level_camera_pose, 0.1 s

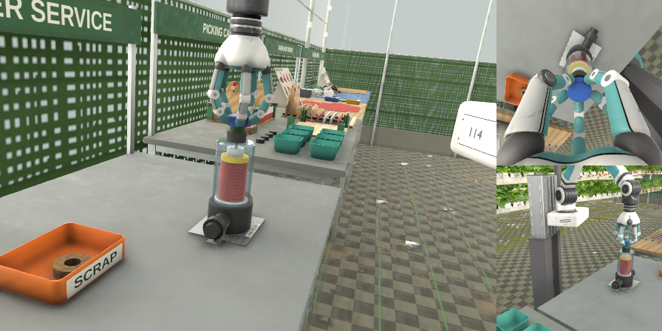R -9 116 776, 0 100 0, 73 0 -69, 38, tips 0 -26 147, 26 -8 148, 16 22 147, -16 22 148, -25 -8 147. Base. Camera 353, 2 27 96, 100 -9 0
R498529444500600500573500431038t500500500i500500500m500500500r500500500l500500500 B500500500

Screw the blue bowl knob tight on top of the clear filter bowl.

R498529444500600500560500420023t500508495i490503494m494492495r507491493l509503494
